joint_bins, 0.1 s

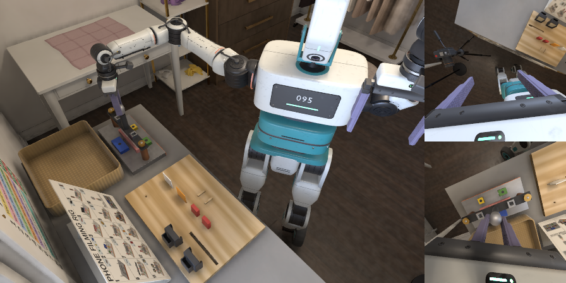R joints 73 119 -75 84 -82 90 28, 162 -707 223, 0 0 -100, 88 48 0, 33. L joints 162 33 -117 90 147 -108 52, 325 183 536, 0 0 -100, 0 -100 0, 128. Torso joints 388. Base. Camera 915 -40 1052, -63 -22 -75, -32 95 -1

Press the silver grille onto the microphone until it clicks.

128 128 127 128 128 127 128 46 128 128 128 128 128 128 128 255 128 128 128 128
